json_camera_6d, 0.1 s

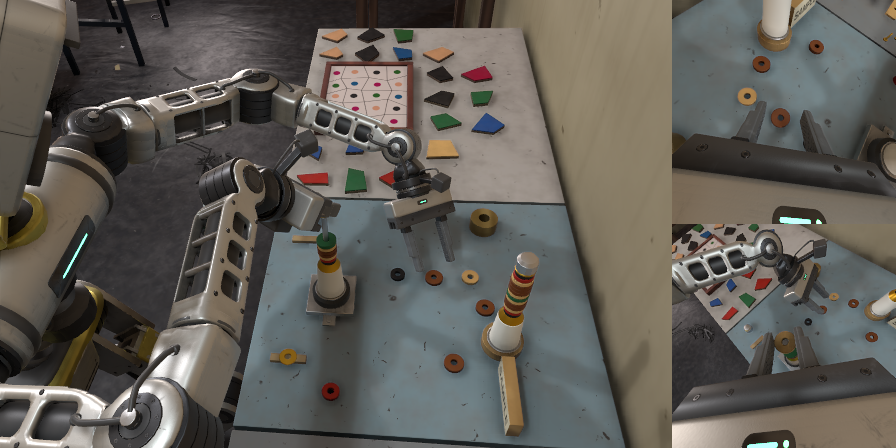R -20 -30 854, 49 5 87, 77 44 -46, 28. L 173 63 1015, 28 96 7, -94 29 -20, 49. Base. Camera 848, -5 -67 -74
{"right": {"position": [-0.020, -0.030, 0.854], "rotation": [0.405, -0.898, -0.173, 0.772, 0.437, -0.461], "gripper": 0.028}, "left": {"position": [0.173, 0.063, 1.015], "rotation": [0.212, 0.009, -0.977, -0.935, 0.292, -0.200], "gripper": 0.049}, "base": [0.000, 0.000, 0.000]}

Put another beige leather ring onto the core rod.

{"right": {"position": [-0.019, -0.028, 0.857], "rotation": [0.428, -0.894, -0.132, 0.773, 0.438, -0.460], "gripper": 0.018}, "left": {"position": [0.174, 0.065, 1.016], "rotation": [0.212, 0.009, -0.977, -0.935, 0.292, -0.200], "gripper": 0.049}, "base": [0.000, 0.000, 0.000]}
